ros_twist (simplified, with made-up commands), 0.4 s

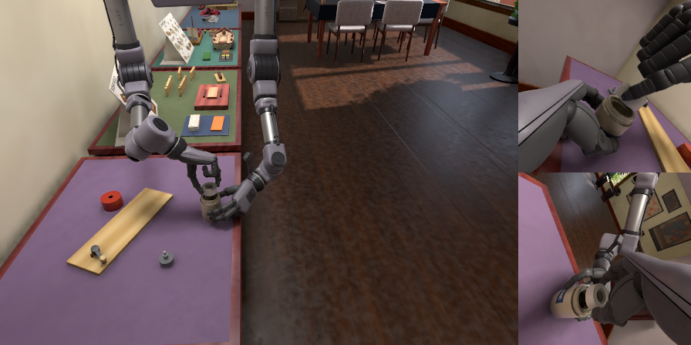R 374 -35 120, 34 16 -93, -26 96 7, 25, tips 14 17 124, 22 69 126, 5 45 63, -12 42 56, -28 40 51. L 374 -33 40, -16 -91 -37, -98 18 0, 56, tips 15 -12 124, 24 -83 125, 5 -84 125, -12 -42 56, -28 -40 51. Base. Camera 1152 -79 706, -79 20 -58, 24 97 -1

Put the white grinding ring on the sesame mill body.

right_twist: {linear: {x: 0.001, y: -0.001, z: -0.010}, angular: {x: 0.01, y: 0.02, z: 0.02}}
right_gripper: {position: 0.009}
right_thumb: {thumb_x: 0.000, thumb_y: 0.000, thumb_z: 0.000}
right_index: {index_x: 0.000, index_y: 0.000, index_z: 0.000}
right_middle: {middle_x: 0.000, middle_y: 0.000, middle_z: 0.000}
right_ring: {ring_x: 0.000, ring_y: 0.000, ring_z: 0.000}
right_little: {little_x: 0.000, little_y: 0.000, little_z: 0.000}
left_twist: {linear: {x: 0.000, y: 0.000, z: 0.000}, angular: {x: 0.00, y: 0.00, z: 0.00}}
left_gripper: {position: 0.042}
left_thumb: {thumb_x: 0.000, thumb_y: 0.000, thumb_z: 0.000}
left_index: {index_x: 0.000, index_y: 0.000, index_z: 0.000}
left_middle: {middle_x: 0.000, middle_y: 0.000, middle_z: 0.000}
left_ring: {ring_x: 0.000, ring_y: 0.000, ring_z: 0.000}
left_little: {little_x: 0.000, little_y: 0.000, little_z: 0.000}
cmd_vel: {linear: {x: 0.000, y: 0.000}, angular: {z: 0.000}}
